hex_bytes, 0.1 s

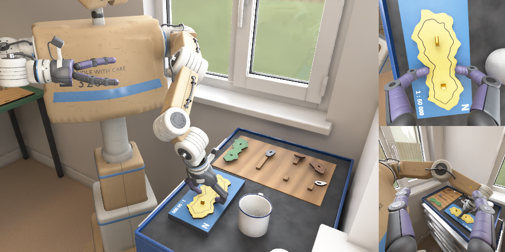R -206 255 763, 97 7 25, 24 8 -97, 126, tips 0 -74 146, 0 74 147. L 55 621 679, 22 95 24, 81 -4 -58, 48, tips 0 33 133, 0 -31 132. Base. Camera 649, 0 49 87, 100 0 0

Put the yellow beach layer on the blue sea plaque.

8008008008008008000008008008008008008008017FA7E8800800800BE580086682380077F826800800800
